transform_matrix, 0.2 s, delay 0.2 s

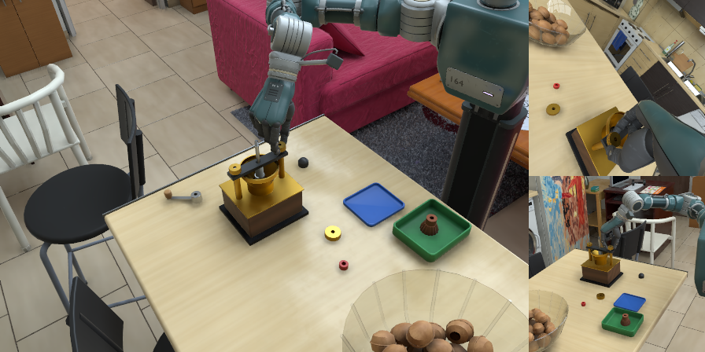R 511 -175 172, -1 0 -100, 93 37 -1, 9, tips 15 31 124, 16 64 125, 6 45 63, -10 43 56, -22 42 51. Camera 1013 424 796, -45 -59 -67, -76 65 -7
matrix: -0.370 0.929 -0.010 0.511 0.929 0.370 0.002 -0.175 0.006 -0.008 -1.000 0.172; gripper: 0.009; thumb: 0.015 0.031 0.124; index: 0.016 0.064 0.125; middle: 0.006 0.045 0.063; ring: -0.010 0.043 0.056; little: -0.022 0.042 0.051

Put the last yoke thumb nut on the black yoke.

matrix: 0.451 0.892 -0.013 0.512 0.892 -0.451 -0.003 -0.176 -0.008 -0.010 -1.000 0.171; gripper: 0.000; thumb: 0.017 0.046 0.119; index: 0.018 0.048 0.120; ring: -0.011 0.043 0.056; little: -0.021 0.042 0.051
